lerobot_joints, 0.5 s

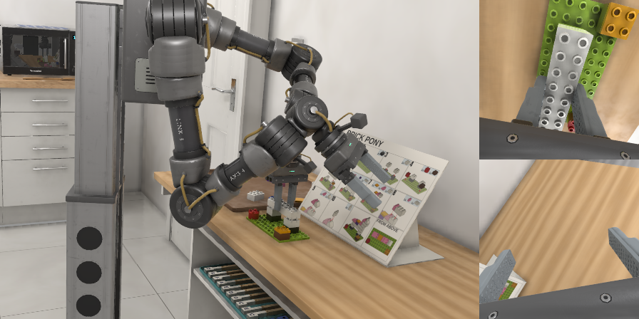R joints 6 -2 22 135 -43 -88 50, 502 -346 252, 75 -22 -63, -42 -89 -19, 110. L joints 76 7 -115 104 -67 -20 -62, 385 73 68, 0 0 -100, -93 -38 0, 30. Torso joints 846. Base. Camera 112 -1443 566, 9 97 -24, 99 -7 7
{"right_j1.pos": 5.9, "right_j2.pos": -2.5, "right_j3.pos": 22.1, "right_j4.pos": 135.2, "right_j5.pos": -42.8, "right_j6.pos": -88.4, "right_j7.pos": 50.1, "right_grip.pos": 100, "left_j1.pos": 75.9, "left_j2.pos": 7.4, "left_j3.pos": -115.5, "left_j4.pos": 104.0, "left_j5.pos": -66.7, "left_j6.pos": -20.1, "left_j7.pos": -62.1, "left_grip.pos": 28, "t1.pos": 846.4, "forward.pos": 0.0, "left.pos": 0.0, "turn_left.pos": 0.0}

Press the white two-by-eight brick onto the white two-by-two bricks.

{"right_j1.pos": 6.2, "right_j2.pos": -2.2, "right_j3.pos": 21.9, "right_j4.pos": 134.8, "right_j5.pos": -43.1, "right_j6.pos": -88.4, "right_j7.pos": 50.7, "right_grip.pos": 100, "left_j1.pos": 74.1, "left_j2.pos": 7.2, "left_j3.pos": -116.2, "left_j4.pos": 101.1, "left_j5.pos": -65.1, "left_j6.pos": -20.7, "left_j7.pos": -64.7, "left_grip.pos": 0, "t1.pos": 846.0, "forward.pos": 0.0, "left.pos": 0.0, "turn_left.pos": 0.0}
